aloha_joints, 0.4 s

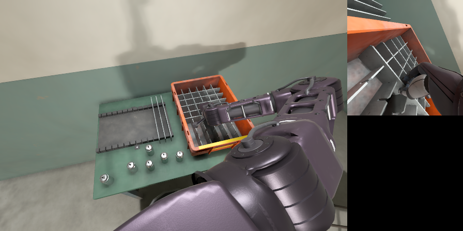R joints 28 80 -75 119 5 -64 90, 359 -394 66, -3 -27 -96, 94 -35 7, 0, tips 13 34 104, 19 45 105, 6 46 105, -9 36 47, -18 35 43. Torso joints 771. Base. Head -33 56. Camera 110 -42 660, 47 -30 -83, -55 -84 0
[0.490, 1.398, -1.313, 2.075, 0.085, -1.119, 1.573, 0.00, 0.013, 0.034, 0.104, 0.019, 0.045, 0.105, 0.006, 0.046, 0.105, -0.009, 0.036, 0.047, -0.018, 0.035, 0.043, 0.771, 0.000, 0.000, 0.000, -0.579, 0.976]

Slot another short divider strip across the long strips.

[0.481, 1.383, -1.317, 2.050, 0.073, -1.106, 1.580, 0.04, 0.012, 0.031, 0.105, 0.020, 0.048, 0.106, 0.006, 0.049, 0.105, -0.009, 0.035, 0.048, -0.018, 0.035, 0.043, 0.771, 0.000, 0.000, 0.000, -0.576, 0.976]
